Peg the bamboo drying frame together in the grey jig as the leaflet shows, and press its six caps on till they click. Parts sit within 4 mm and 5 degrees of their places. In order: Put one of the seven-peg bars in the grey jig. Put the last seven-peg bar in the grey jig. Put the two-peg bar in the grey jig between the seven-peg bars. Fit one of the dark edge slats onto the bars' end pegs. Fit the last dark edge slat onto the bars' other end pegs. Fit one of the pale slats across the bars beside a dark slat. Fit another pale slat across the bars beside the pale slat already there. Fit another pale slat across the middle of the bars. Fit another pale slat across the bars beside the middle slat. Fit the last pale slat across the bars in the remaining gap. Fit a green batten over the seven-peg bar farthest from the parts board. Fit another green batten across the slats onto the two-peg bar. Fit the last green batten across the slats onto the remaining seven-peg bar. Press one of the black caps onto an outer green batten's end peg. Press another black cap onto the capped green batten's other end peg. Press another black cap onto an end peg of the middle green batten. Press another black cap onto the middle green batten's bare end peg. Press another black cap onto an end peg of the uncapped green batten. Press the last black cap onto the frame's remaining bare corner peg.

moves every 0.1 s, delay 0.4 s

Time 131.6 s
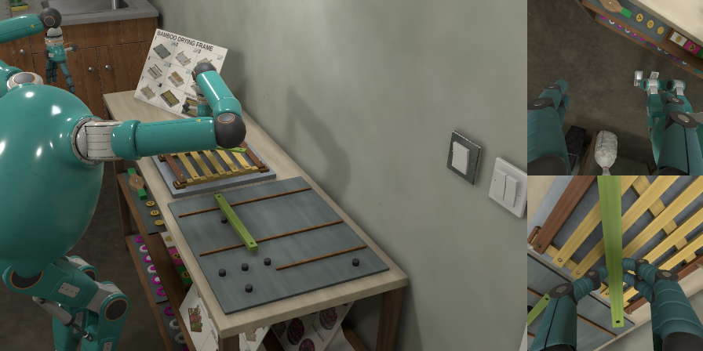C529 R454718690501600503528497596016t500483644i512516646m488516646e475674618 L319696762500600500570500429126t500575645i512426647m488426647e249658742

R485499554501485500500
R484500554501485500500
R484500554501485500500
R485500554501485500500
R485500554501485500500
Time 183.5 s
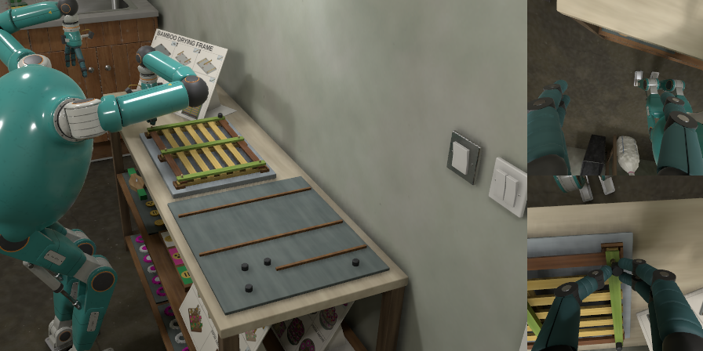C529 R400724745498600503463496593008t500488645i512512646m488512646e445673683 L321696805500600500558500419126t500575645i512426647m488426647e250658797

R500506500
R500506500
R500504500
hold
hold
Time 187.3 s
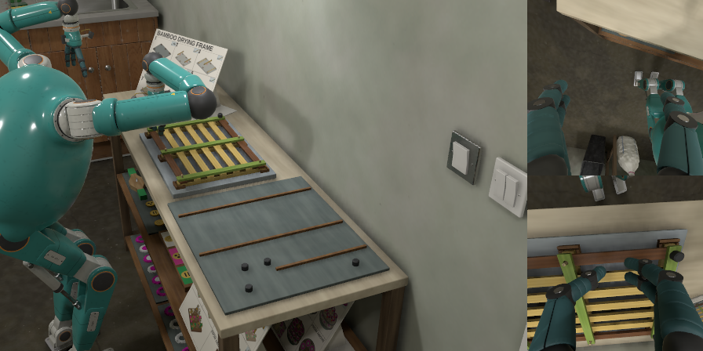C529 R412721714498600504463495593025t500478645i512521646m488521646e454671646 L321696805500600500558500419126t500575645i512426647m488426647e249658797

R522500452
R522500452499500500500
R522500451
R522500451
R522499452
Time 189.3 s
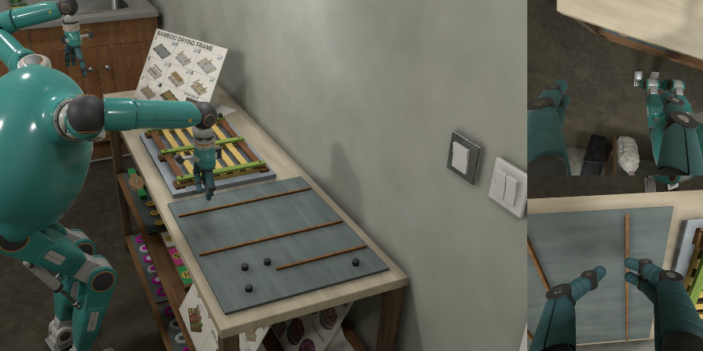C529 R461721607498600503463496593025t500478645i512521646m488521646e395646576 L321696805500600500558500419126t500575645i512426647m488426647e250658797

R523500451
R523500451
R523501452
R522504454
R521508457500500500500
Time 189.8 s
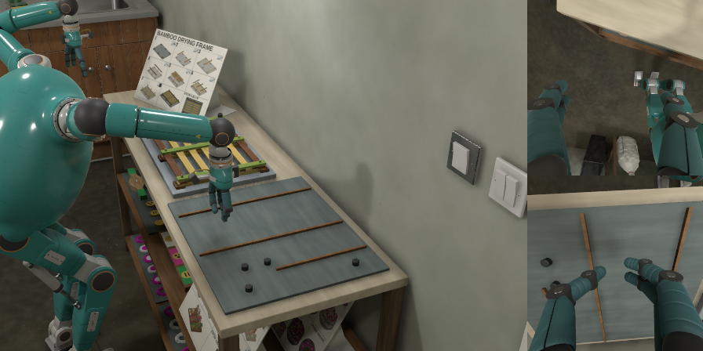C529 R473720580497600503463496593025t500478645i512521646m488521646e402649578 L321696805500600500558500419126t500575645i512426647m488426647e250658797

R516518467
R511528480
R505526489499500499500
R502517495
R500508498
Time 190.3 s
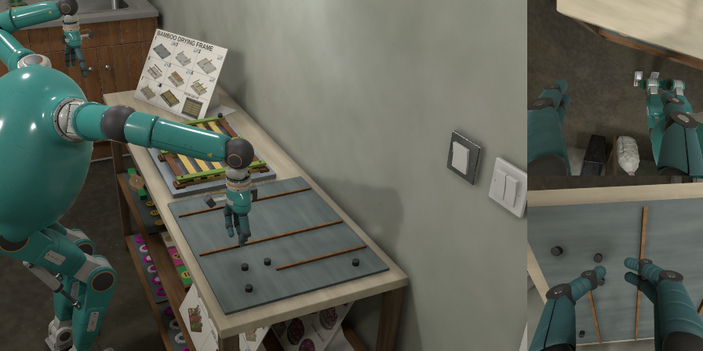C529 R484723556497600503462496593025t500478645i512521646m488521646e419658584 L321696805500600500558500419126t500575645i512426647m488426647e250658797

R500503500
hold
hold
hold
hold
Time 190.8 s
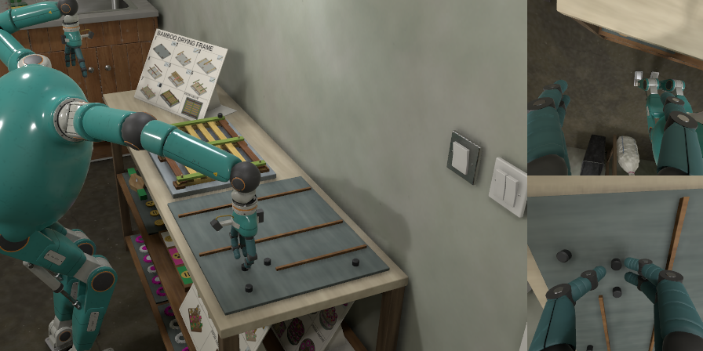C529 R486732551497600503462497592025t500478645i512521646m488521646e423661586 L321696805500600500558500419126t500575645i512426647m488426647e250658797

R500500501
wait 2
R500502500
R500505500
R500507500
R500507500
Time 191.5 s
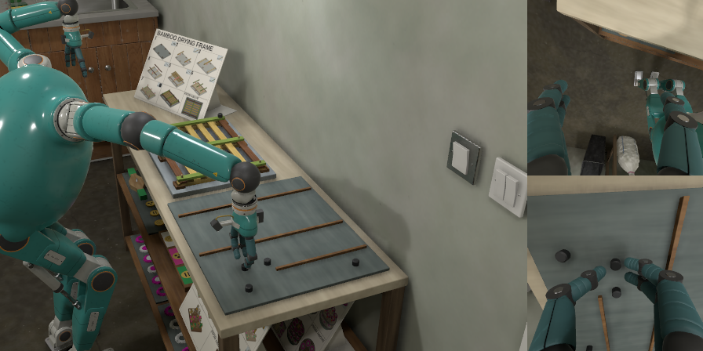C529 R486732552498600503462497592025t500478645i512521646m488521646e423661586 L321696805500600500558500419126t500575645i512426647m488426647e250658797

R500508500
R500508500
R500505500
hold
hold
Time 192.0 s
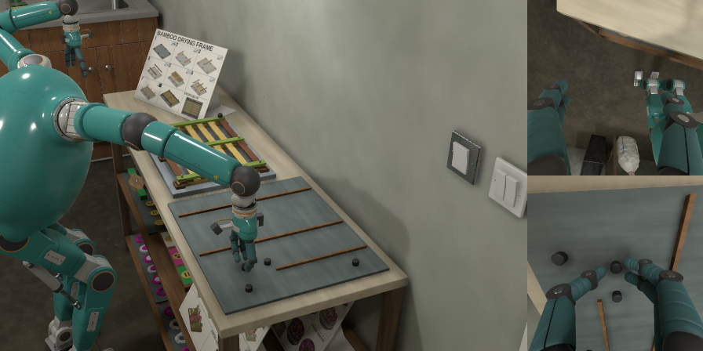C529 R486736552497600502462497592025t500478645i512521646m488521646e424662586 L321696805500600500558500419126t500575645i512426647m488426647e250658797

Rt500503500i500496500m500497500
Rt500504500m500496500
Ri500495500
Rt500504500i500495500m500496500
Rt500504500i500495500m500496500
Ri500495500
Rt500504500i500495500m500496500
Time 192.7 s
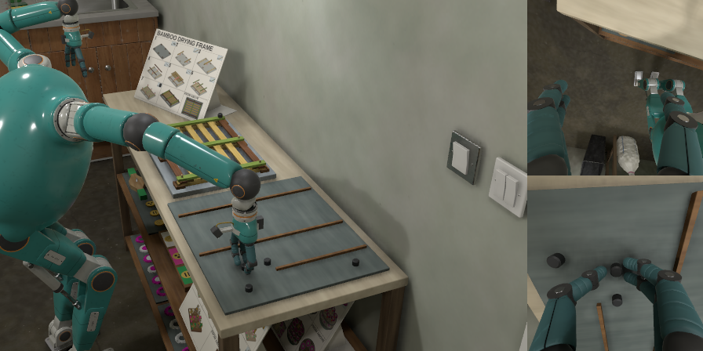C529 R486737552497600502462497592020t500481645i512518646m488518646e424662586 L321696805500600500558500419126t500575645i512426647m488426647e250658797

Rt500499500i500495500m500496500
Rt500499500i500499500m500501500
Rt500504498i500497498m500498499
Rt500510496i500496497m500496498
Ri500495498m500494498
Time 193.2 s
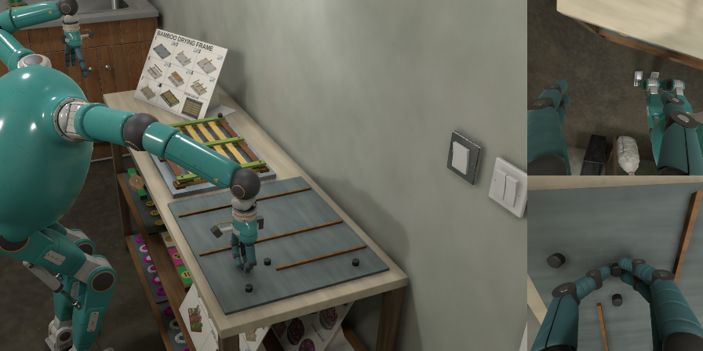C529 R486737552498600502462497592010t500485645i512511647m488514647e424662586 L321696805500600500558500419126t500575645i512426647m488426647e250658797

R500499500t500506498i500496499m500495498
R500494500
R500487500m500494498
R500476500t500506498i500495498
R500466503
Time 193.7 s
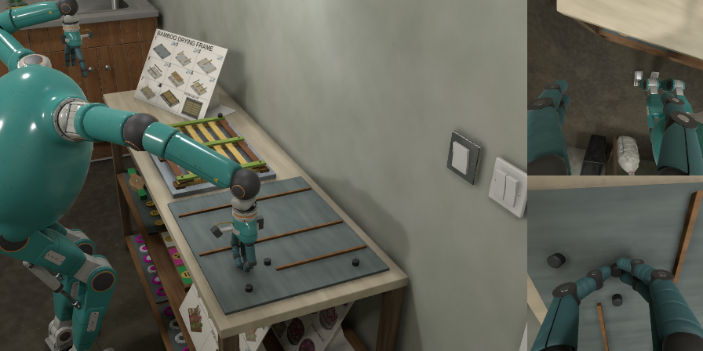C529 R486737552497600502462497592008t500487644i512510646m488514646e424662586 L321696805500600500558500419126t500575645i512426647m488426647e250658797

R499463517t500507498
R498467533i500495498m500494498
R498478545t500509497i500494498m500493498e478490489
R497490551m500492497
R497497555t500509496i500493497
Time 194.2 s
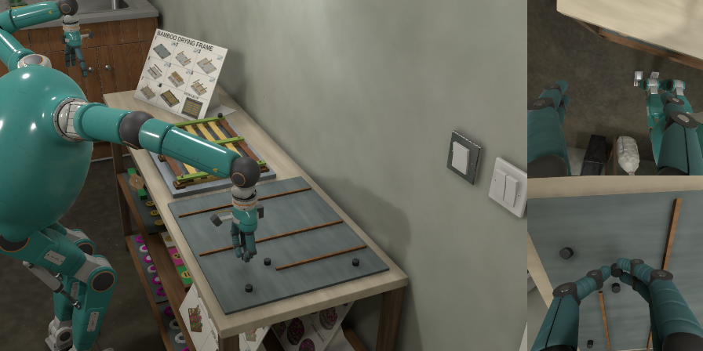C529 R486725553498600502462497593008t500486645i512510646m488513646e420658584 L321696805500600500558500419126t500575645i512426647m488426647e250658797

R497500555m500491497
R497501555
R497501555
R497500555
R497500555
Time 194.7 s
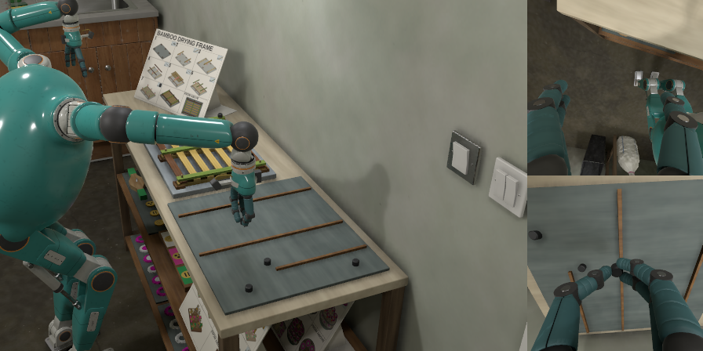C529 R485717582498600502462497593007t500487645i512510646m488513646e411654580 L321696805500600500558500419126t500575645i512426647m488426647e250658797

R497500555
R497500555
R497501554500500500500
R497501555
R497500555
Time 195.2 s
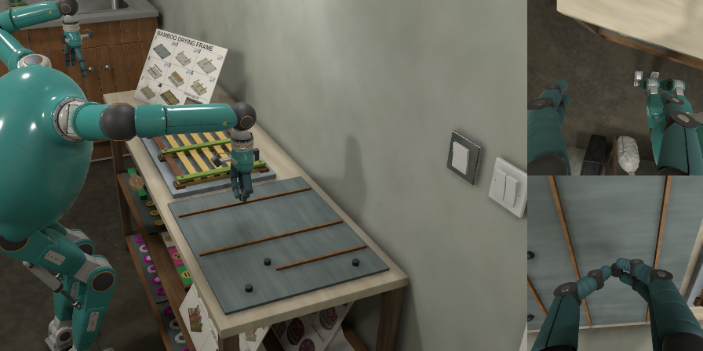C529 R484718609498600503462497593007t500487645i512510646m488513646e415654583 L321696805500600500558500419126t500575645i512426647m488426647e250658797

R498500555
R498500554
R497500554
R497500554
R498500555e526509532
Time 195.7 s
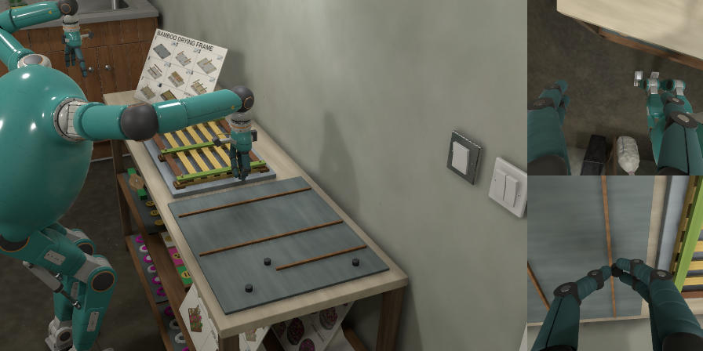C529 R482718639498600502463497593007t500487645i512510646m488513646e427658591 L321696805500600500558500419126t500575645i512426647m488426647e250658797

R498501555e525507536
R498500555e523506539
R497500555
R497500555
R497500555501500500500
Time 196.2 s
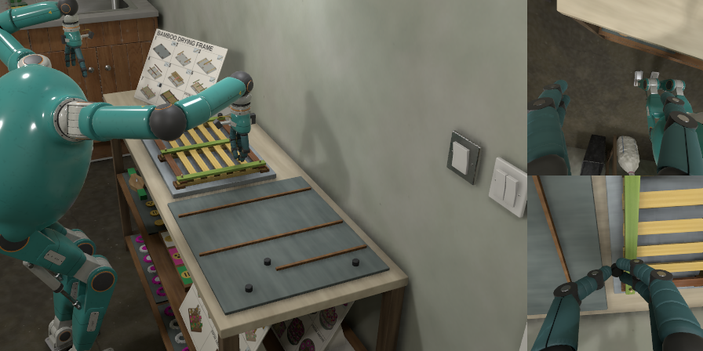C529 R481718672498600503463497593007t500487645i512510646m488513646e442663607 L321696805500600500558500419126t500575645i512426647m488426647e250658797

R498501554
R498500554
R497501554
R498506547
R498512537i500494498e501504536
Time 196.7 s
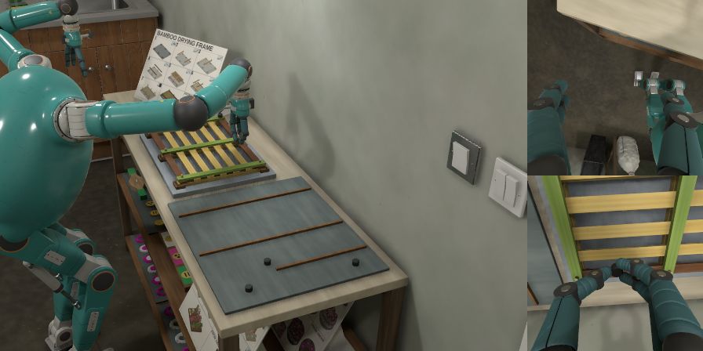C529 R480718699498600503463496593007t500487645i512510646m488513646e452667632 L321696805500600500558500419126t500575645i512426647m488426647e250658797

R499514522
R500511509
R500507502
R500503500
hold
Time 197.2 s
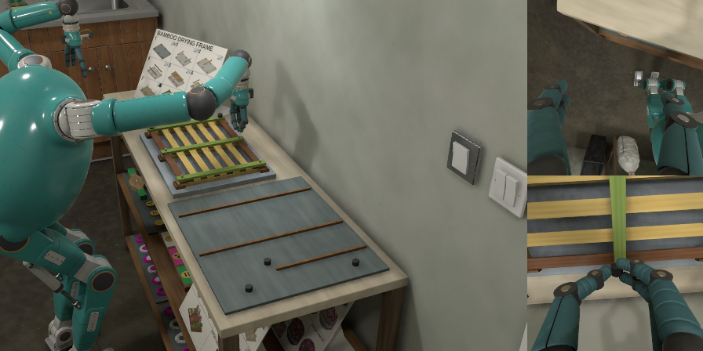C529 R478722724498600503463497593007t500487645i512510646m488513646e453670653 L321696805500600500558500419126t500575645i512426647m488426647e250659797

hold
R499500498
R498500496
R497500495
R497500496
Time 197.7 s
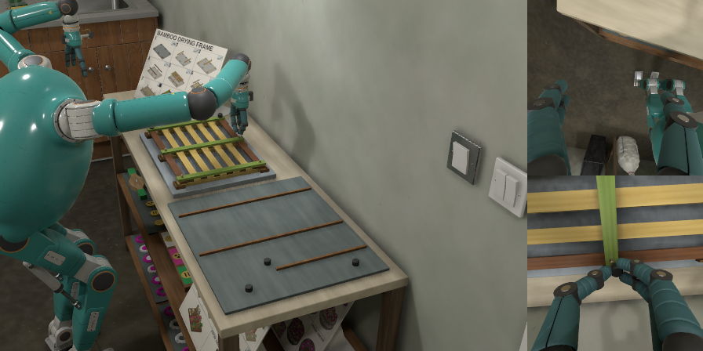C529 R478725725498600503463496593007t500487645i512510646m488513646e453671653 L321696805500600500558500419126t500575645i512426647m488426647e250659797

R498505498
R500509499
R501507500
R500503500
hold
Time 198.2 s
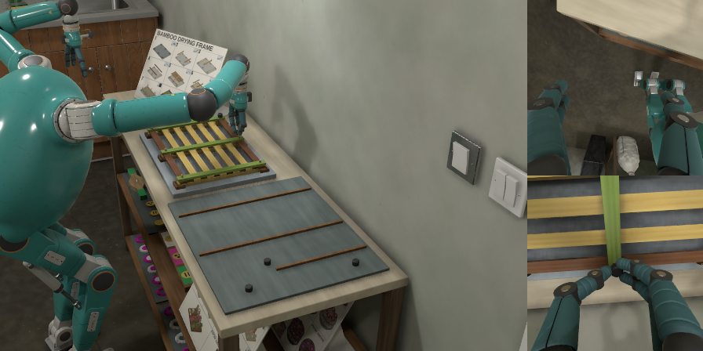C529 R477725723498600503463496593007t500487645i512510646m488513646e454671651 L321696805500600500558500419126t500575645i512426647m488426647e250659797

hold
R500501500t500511496i500493498m500489496
R500503500t500513494i500491496m500487494
R500504500t500514494i500490496
R500505500m500487494
R500506500
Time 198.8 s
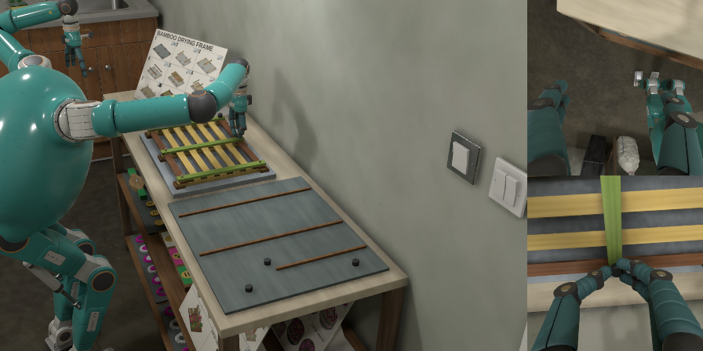C529 R477727723498600503463496593007t500487645i512510646m488513646e454672650 L321696805500600500558500419126t500575645i512426647m488426647e250659797

R500507500
R500508500
R500508500
R500507500
hold
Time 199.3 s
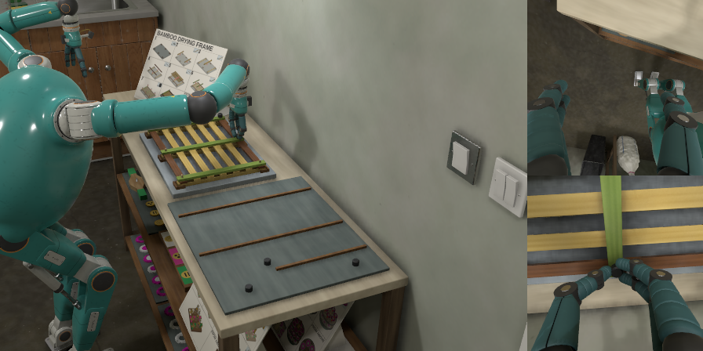C529 R477729723498600504463496593006t500487645i512509646m488512645e454673650 L321696805500600500558500419126t500575645i512426647m488426647e250659797

hold
R500503500t500507497i500496499m500494498
R500499500t500501500i500500501m500499500
R500498500t500498500i500501500m500501500
Rt500498500i500502500m500502500
R500497500t500497499i500503499m500503499
R500494500t500494500i500509500m500506500
R500488500i500511500m500507501
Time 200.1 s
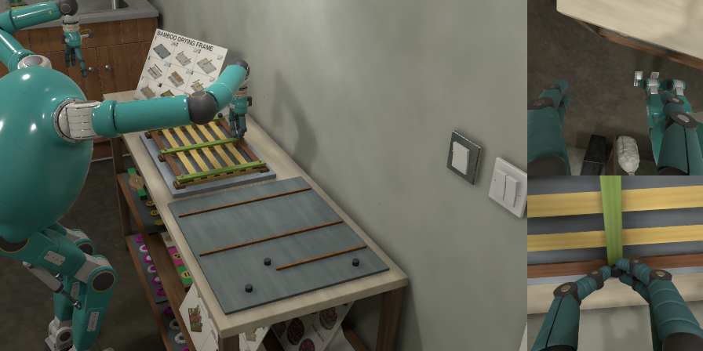C529 R477728723498600503463496593008t500486645i512510647m488513646e454673650 L321696805500600500558500419126t500575645i512426647m488426647e250659797

R500485500i500508500m500504501
R500487500
R500492500i500501500
R500496500
hold
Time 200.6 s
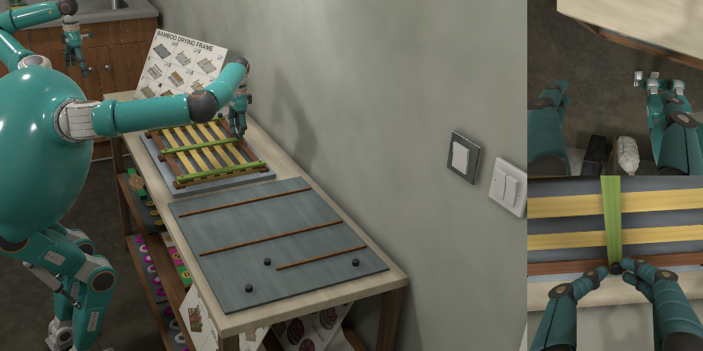C529 R477725723498600503463496593022t500480645i512519646m488520646e454671651 L321696805500600500558500419126t500575645i512426647m488426647e250659797

hold
R500500500
B500499500
B499496500
B498492500
B497488500
B497484500
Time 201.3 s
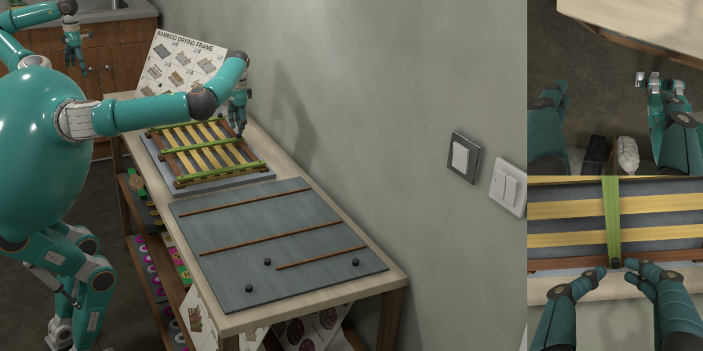C529 R477722723498600503463496593025t500479645i512521646m488521646e453670651 L321696805500600500558500419126t500575645i512426647m488426647e250659797

B496481500
B495478500
B495476500
B494473500
B493471500
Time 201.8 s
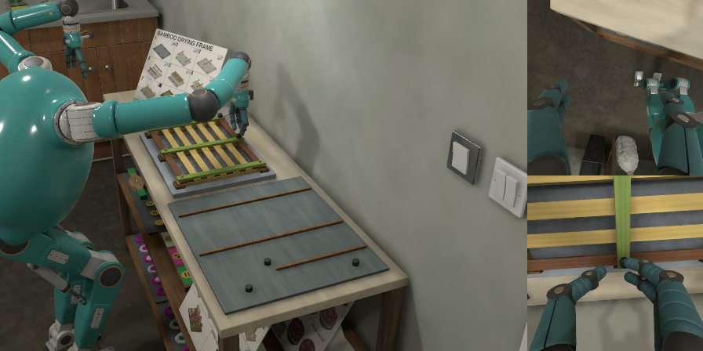C529 R480721717498600503463496593025t500479645i512521646m488521646e456670644 L324696799500600500558500419126t500575645i512426647m488426647e253659790

B493468500
B493466500
B492465500
B492464500
B492462500
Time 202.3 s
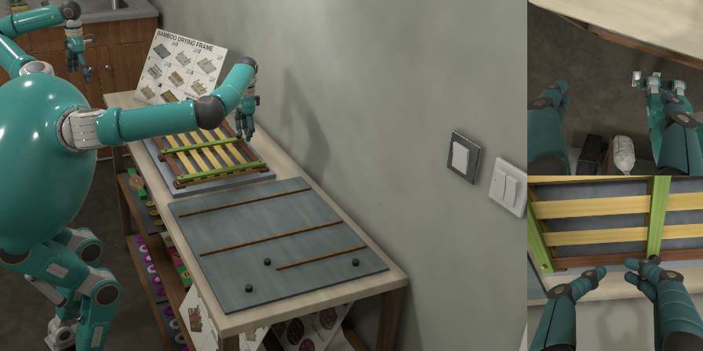C529 R486721702498600503463496593025t500479645i512521646m488521646e462670630 L330696784500600500558500419126t500575645i512426647m488426647e259659776

B492461500
B491461500
B491461500
B491462500
B492462500
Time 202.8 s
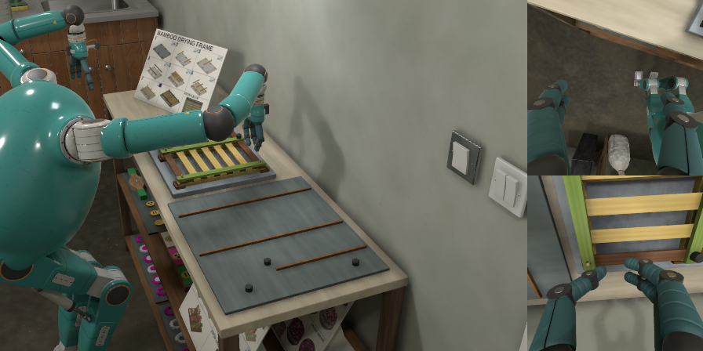C529 R493721685498600503463496593025t500479645i512521646m488521646e470670611 L337696767500600500558500419126t500575645i512426647m488426647e267659757

B492462500
B492463500
B492465500
B493467500
B493469500
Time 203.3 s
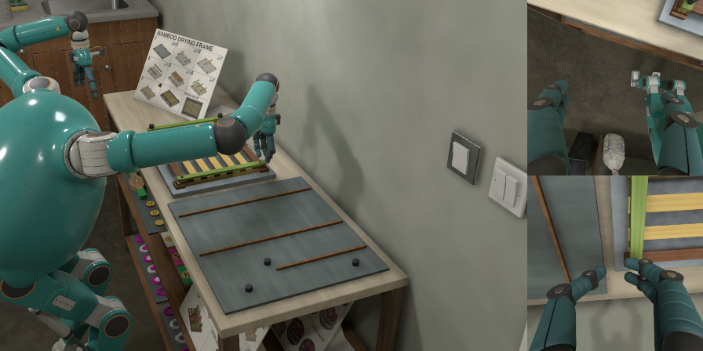C529 R503722663498600503463496593025t500479645i512521646m488521646e479670591 L347696745500600500558500419126t500575645i512426647m488426647e275659737

B494471500
B494474500
B495477500
B495479500
B496482500
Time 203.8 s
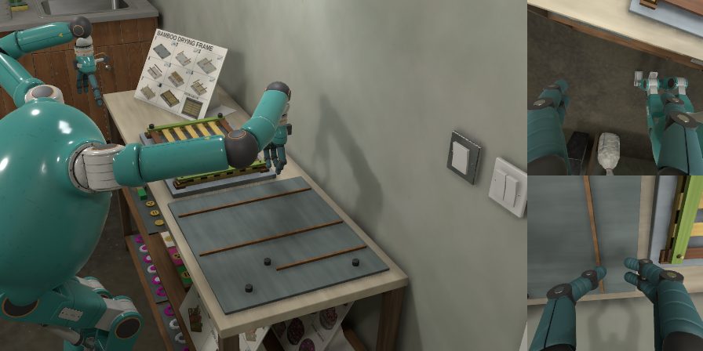C529 R510722647498600503463496593025t500479645i512521646m488521646e486670574 L354696729500600500558500419126t500575645i512426647m488426647e282659721

B497485500
B498489500
B498492500
hold
hold
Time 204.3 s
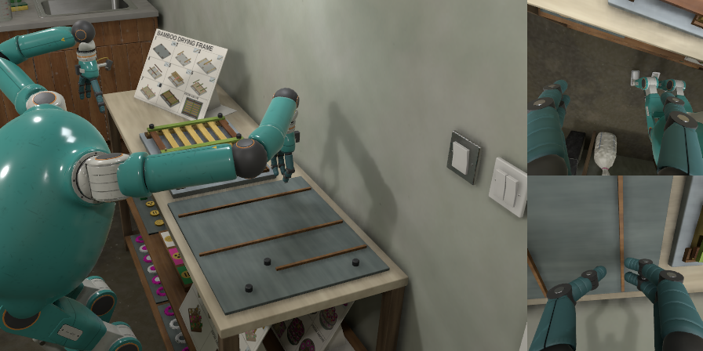C529 R514722636498600503463496593025t500479645i512521646m488521646e490670564 L358696718500600500558500419126t500575645i512426647m488426647e287659710

hold
hold
hold
hold
R499500495t500499500
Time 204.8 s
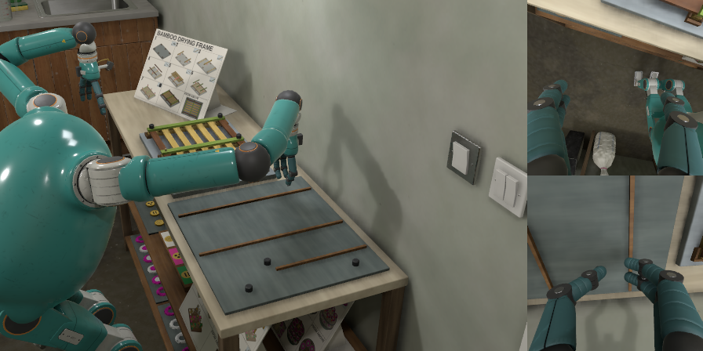C529 R515721634498600503463496593025t500479645i512521646m488521646e491670562 L359696717500600500558500419126t500575645i512426647m488426647e287659709

R498500489
R497500479
R495500470
R493500460500502500500
R492500453500503500500
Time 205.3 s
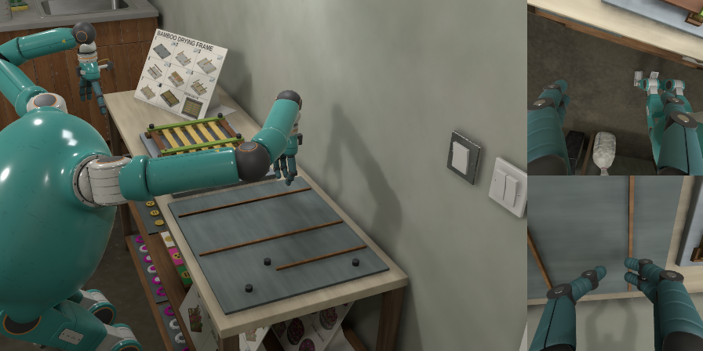C529 R514721632498600503463496593025t500478645i512521646m488521646e491670560 L359696717500600500558500419126t500575645i512426647m488426647e287659709

R491501450
R491501449500502501500
R491500450499503501500
R491500450499503501500
R492500450500502500500
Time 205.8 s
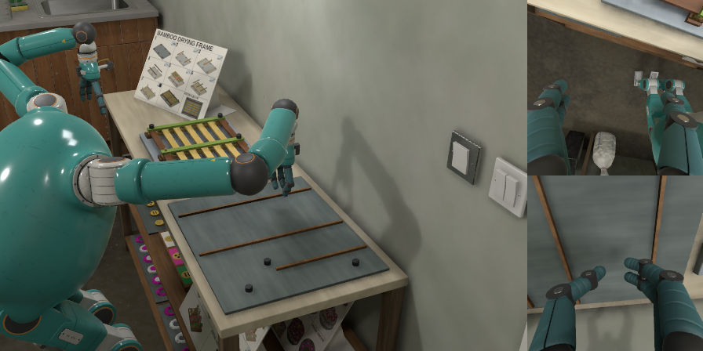C529 R511722610499600504465496594025t500478645i512521646m488521646e488668537 L359696717500600500558500419126t500575645i512426647m488426647e287659709

R492500450500502500500
R491500450500503501500
R491501451500503501500
R492506452499503500500
R493512456499502500500
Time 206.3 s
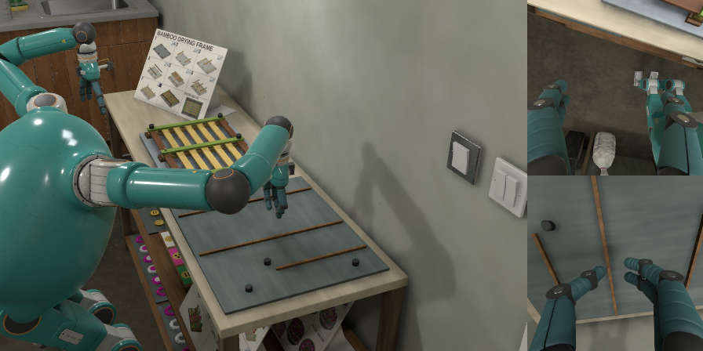C529 R507721586499600504469496595025t500478645i512521646m488521646e475663513 L359696717500600500558500419126t500575645i512426647m488426647e287659709

R495520469500502501500
R497526483
R499523493500501500500
R500515498
R500507500
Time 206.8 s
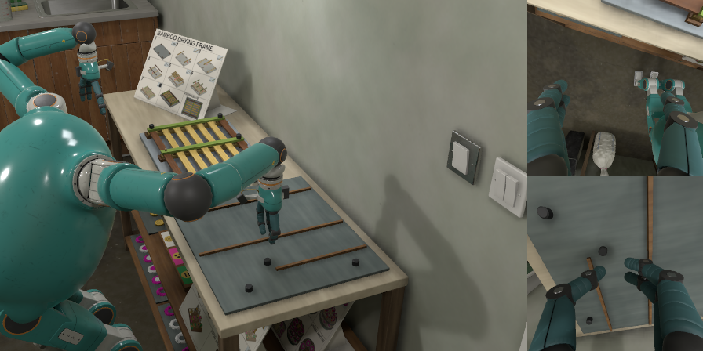C529 R502726559499600504474496597025t500478645i512521646m488521646e458655498 L359696716500600500558500419126t500575645i512426647m488426647e287659709

hold
R500500500
hold
hold
R500501501
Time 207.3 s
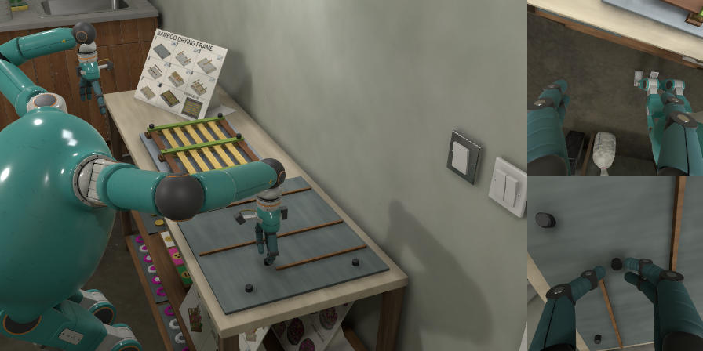C529 R502734557499600504475496597025t500478645i512521646m488521646e458655498 L359696717500600500558500419126t500575645i512426647m488426647e287659709

R499503501500501500500
R499506500
R500507500
R500508500
R500507500
R500504500
hold
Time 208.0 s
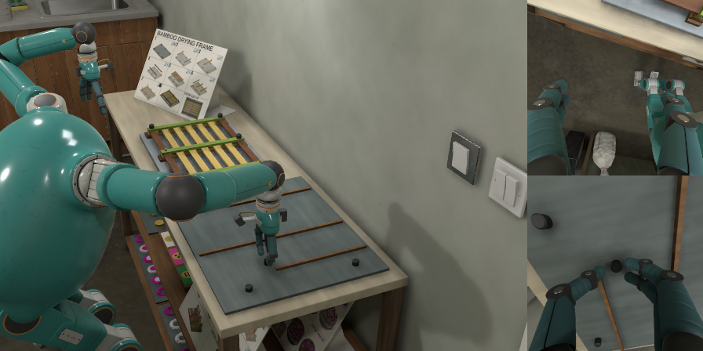C529 R501736558499600504476496597025t500478645i512521646m488521646e459656498 L359696717500600500558500419126t500575645i512426647m488426647e287659709

hold
R500501500t500503500i500497500m500497500
Rt500504500i500496500m500496500
R500501500t500504500m500496500
Rt500504500i500496500m500496500
Rt500504500i500496500m500496500
